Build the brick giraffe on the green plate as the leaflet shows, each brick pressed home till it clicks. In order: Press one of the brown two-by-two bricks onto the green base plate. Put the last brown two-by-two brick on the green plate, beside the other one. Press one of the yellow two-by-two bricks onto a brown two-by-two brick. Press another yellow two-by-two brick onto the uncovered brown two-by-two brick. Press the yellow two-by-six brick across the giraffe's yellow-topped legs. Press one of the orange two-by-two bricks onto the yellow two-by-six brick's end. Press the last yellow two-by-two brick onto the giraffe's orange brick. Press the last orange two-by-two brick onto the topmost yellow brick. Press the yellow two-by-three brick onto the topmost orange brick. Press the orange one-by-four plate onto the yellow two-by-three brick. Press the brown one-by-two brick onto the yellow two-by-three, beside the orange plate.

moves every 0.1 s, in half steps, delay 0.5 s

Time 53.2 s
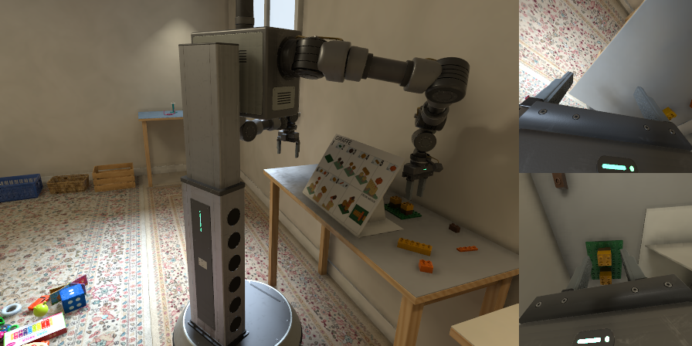C519 R647622517500600500416500446053e629516473 L539626676500600500575500434110e482581624

R439530414500476500500
R436532417500476500500
R436532419500476500500
R446532432500480500500
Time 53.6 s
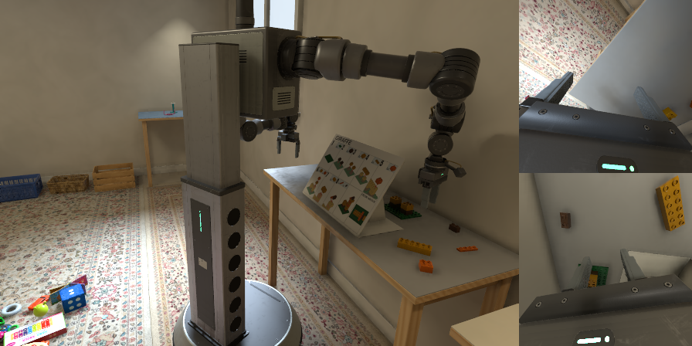C519 R645621498500600500426500433053e622512456 L539626675500600500575500434110e482582624

R456530445500484500500
R473528465500490500500
R487524482
R496514493
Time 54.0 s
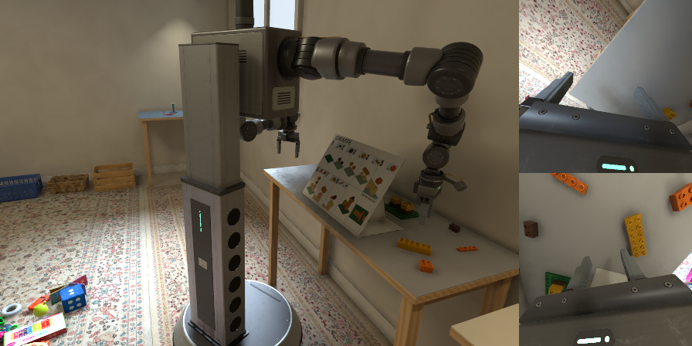C519 R630628477500600500442500419053e614509445 L539626676500600500575500434110e482582624

R499506499500500500500
hold
hold
hold
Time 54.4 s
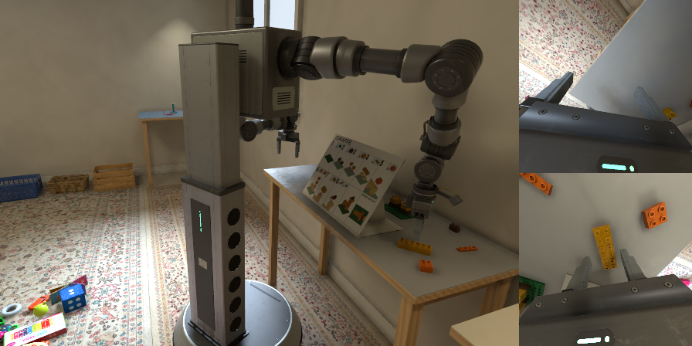C519 R624634469500600500448500414053e613509443 L539626676500600500575500434110e482582624

R501512504
R501524507500502500500
R501534507
R501536504500502500500
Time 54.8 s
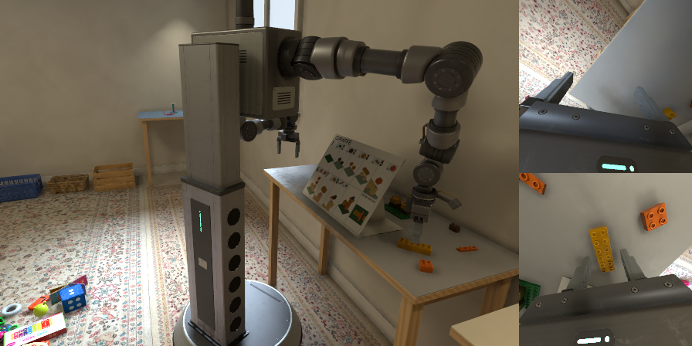C519 R624634469500600500448500414053e613510443 L539626676500600500575500434110e482582624

R501530501
R499520499
R500510500
hold
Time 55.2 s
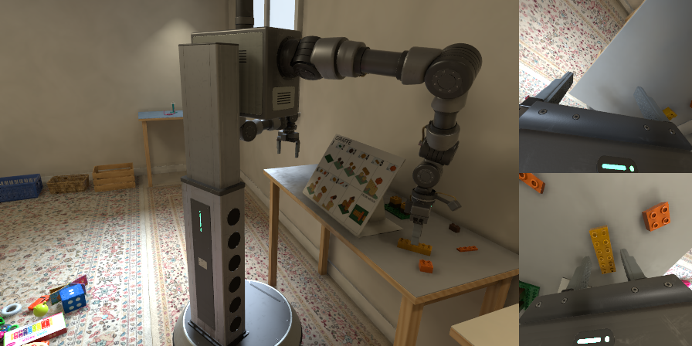C519 R624637470500600500448500415053e615512446 L539626676500600500575500434110e482582624

R500502500
R499502501500500500460
R500502500500500500460
R500502500500500500460
